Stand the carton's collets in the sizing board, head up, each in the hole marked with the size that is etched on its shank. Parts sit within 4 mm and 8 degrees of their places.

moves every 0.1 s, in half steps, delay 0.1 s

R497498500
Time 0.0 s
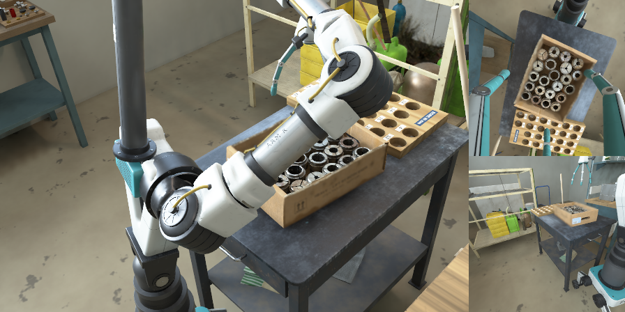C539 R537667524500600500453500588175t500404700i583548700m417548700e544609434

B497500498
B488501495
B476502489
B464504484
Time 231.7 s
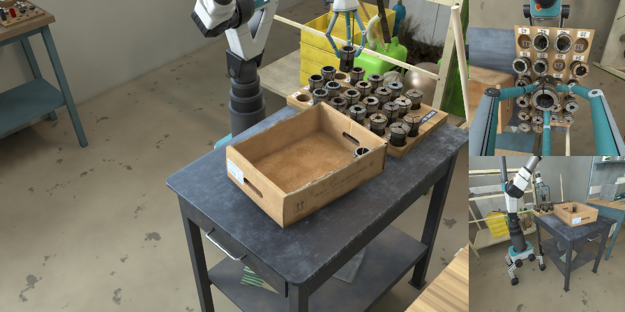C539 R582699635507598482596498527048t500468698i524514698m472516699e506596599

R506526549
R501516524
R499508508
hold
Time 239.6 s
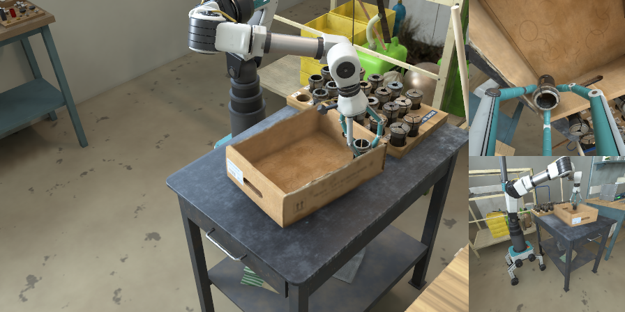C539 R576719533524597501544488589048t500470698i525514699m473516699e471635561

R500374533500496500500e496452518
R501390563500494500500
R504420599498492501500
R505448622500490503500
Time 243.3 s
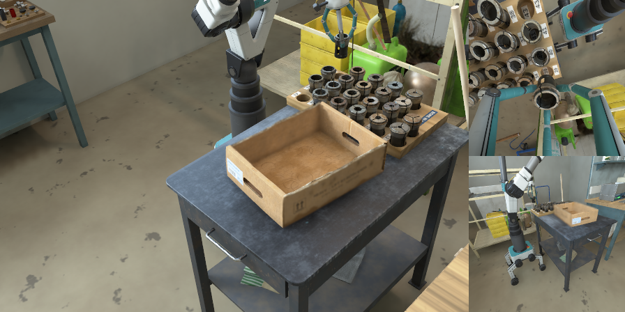C539 R582703667517598508508490599048t500469698i525514699m474516699e511599599

R497522502502500499500
R497548502502500496500i475486491m524485492
R498568504505500493500e519518498
R497582502e524518501
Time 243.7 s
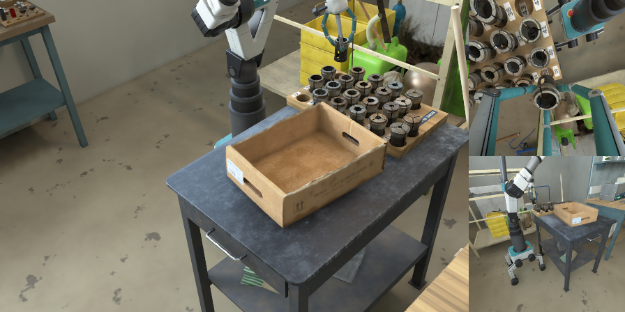C539 R582711667519598510508489599048t500469698i525514699m473516699e512601598

R498582504503500495500e528520503
R498570504e528520503
R498554504e525518503
R498542504e522516503
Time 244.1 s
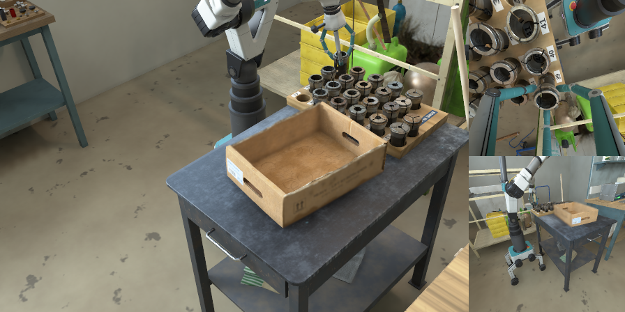C539 R582724667521597511508487599048t500469698i525514699m473516699e517604599

R498538501e518512504
R497536502
R498530501
R500516503
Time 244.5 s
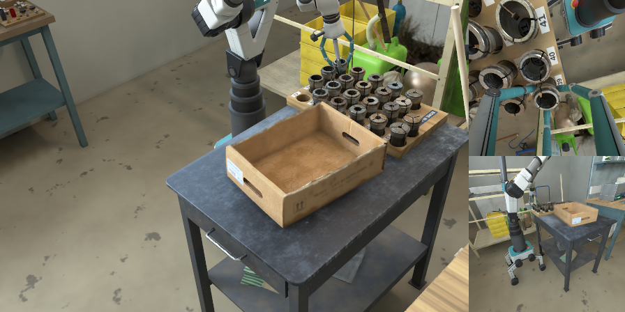C539 R582731667521597511508487599047t500469698i524515699m473516699e521606600

R500506503
hold
hold
R501498502500498500500t500513497i482488494m518489495
R501496502t500504499i494496498m506496498
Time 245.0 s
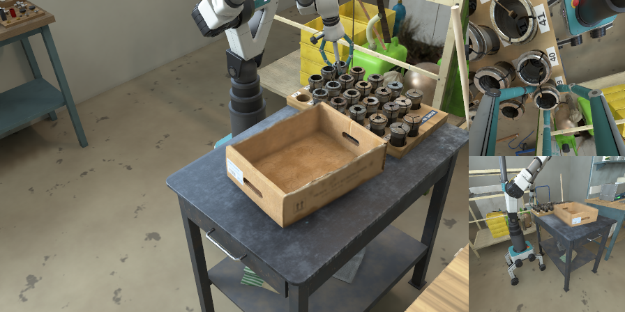C539 R582732667521597511508487599047t500469698i524515699m473516699e522606600

R501486502t500499500i501500500m499500500
R500468503t500499500i501501500m499501500
R500436503t500499500i501501500m499501500
R500408500t500501500i499500500
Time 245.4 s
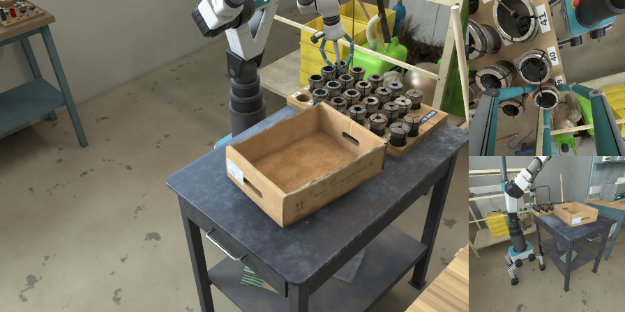C539 R582729667521597512507487599055t500466699i528517699m471517699e519605599

R500386490t500498500i501501500m497501500e439472477
R500382472500500503500t500490500i509505500m492504500e431478468
R504400438t500485500i514508500m488507500e427494450
R507426405t500482500i517509500m485509500e428514435
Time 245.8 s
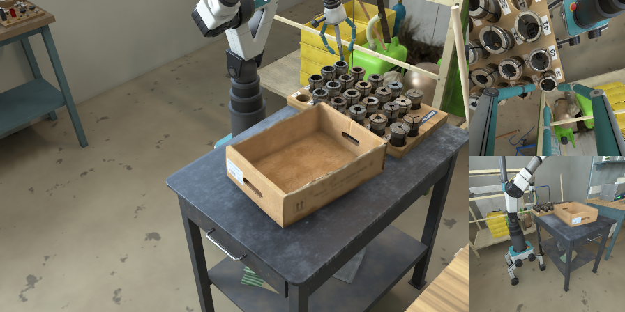C539 R582710664521597512507487599065t500460699i532519699m466519699e508601594

R507458380t500482501i517509500m484509500e430528428
R502480368498502501500t500482501i516509500m484509500
R496494366497504502500i511507500m489507500
R488498366i506504500e433538441
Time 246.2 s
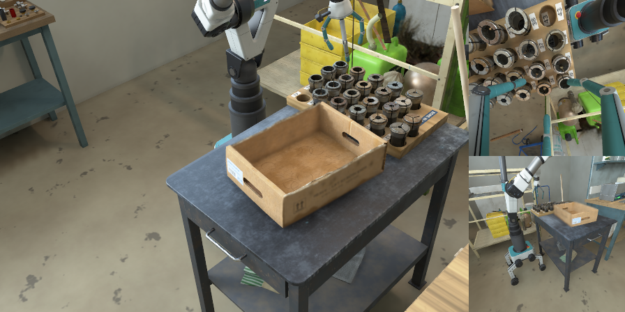C539 R583703643521597512508486599113t500436700i554531700m446531699e495606582

R481498367495504504500e433536448
R474498367m499500500e429536452
R468500370497504505500e427536456
R461500370e423536461
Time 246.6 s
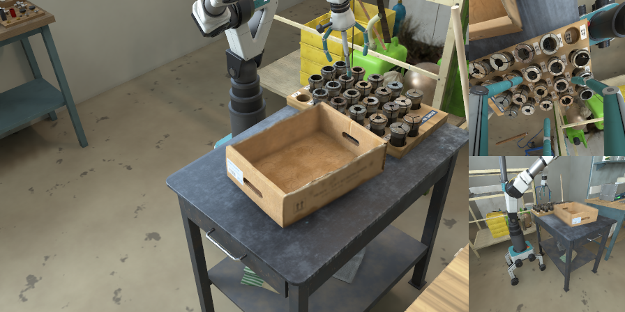C539 R579703619519598510510488599120t500434700i557533700m443533699e483612574

R453500374498504504500e421536465
R447496376497504502500e421534471
R440496379495504504500e418536473
R435498383495504504500e419536478
